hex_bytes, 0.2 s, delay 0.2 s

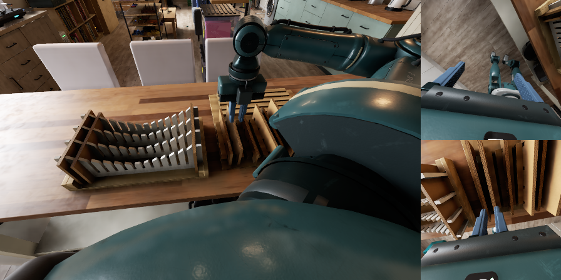R 76 320 370, 0 100 0, 99 0 11, 17. L -377 173 -50, 0 100 0, 70 0 72, 110. Base. Head -46 49. Camera 467, 0 75 66, 100 0 0

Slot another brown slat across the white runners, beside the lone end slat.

7F4A54813800800800D90800800800800800800000800800800800800
